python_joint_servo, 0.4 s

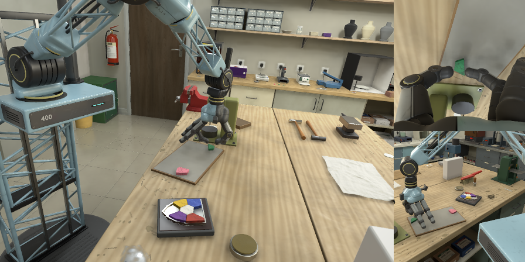R joints -3 52 49 107 -54 48 -125, 557 405 41, 0 0 -100, -90 -44 0, 23, tips 0 -24 158, 30 123 159, 0 22 160, -30 124 157. Torso joints 565. Camera 1003 -482 509, -47 79 -39, 84 53 7
arm.servo_j([-0.055, 0.910, 0.858, 1.868, -0.936, 0.830, -2.178])
arm.gripper.move(0.023)
arm.move_thumb(0.000, -0.024, 0.158)
arm.move_index(0.030, 0.123, 0.159)
arm.move_middle(0.000, 0.022, 0.160)
arm.move_ring(-0.030, 0.124, 0.157)
torso.move(0.565)

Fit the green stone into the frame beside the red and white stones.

arm.servo_j([-0.056, 0.914, 0.854, 1.868, -0.940, 0.824, -2.174])
arm.move_thumb(0.000, -0.025, 0.158)
arm.move_index(0.030, 0.125, 0.157)
arm.move_ring(-0.030, 0.124, 0.158)
